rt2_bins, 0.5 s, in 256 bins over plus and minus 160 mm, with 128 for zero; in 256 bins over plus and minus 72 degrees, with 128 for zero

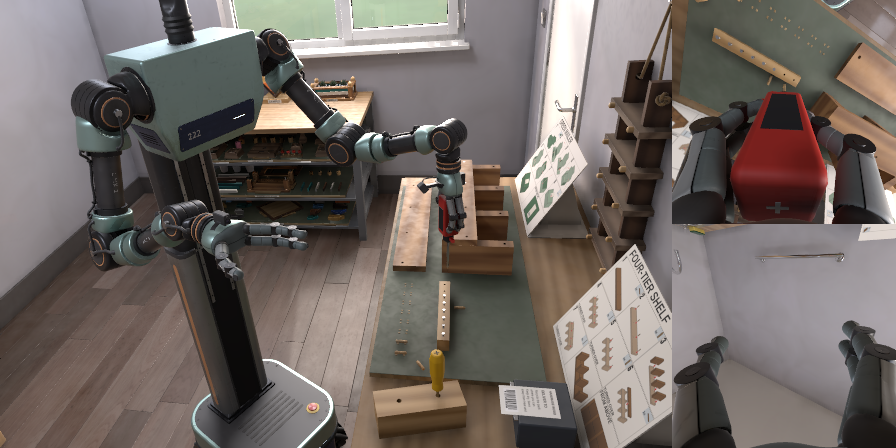R 589 -268 1310, 100 2 1, -2 99 -11, 126, tips 0 -72 145, 12 71 147, -12 71 147. L 575 326 1066, 3 -2 -100, -82 57 -4, 35, tips 0 25 144, 12 -27 146, -12 -27 146. Base. Camera 1183 -707 1784, -60 61 -51, 75 66 -10

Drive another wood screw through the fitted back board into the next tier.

0 128 128 128 128 128 128 0 128 128 128 128 128 128 128 128 128 136 106 94 131 128 128 214 128 128 128 128 128 128 128 128 128 128 128 128
